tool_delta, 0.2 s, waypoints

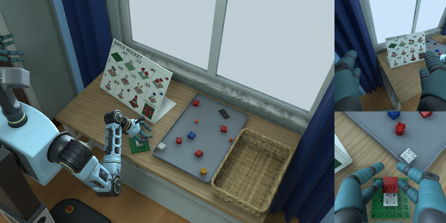R -97 1396 1028, 64 76 14, 22 -1 -98, 21, tips 19 -19 131, 19 19 131, -19 22 131, -19 -21 131. L -670 1005 1217, 80 27 53, 54 6 -84, 112, tips 19 66 131, 19 -66 131, -19 -66 131, -19 66 131. Base. Camera 1467, 0 76 64, 100 0 0

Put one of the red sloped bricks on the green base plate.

R500499502500500500501t500499500i500500500m500482495r500517494 L500500500500500500500 B500500500
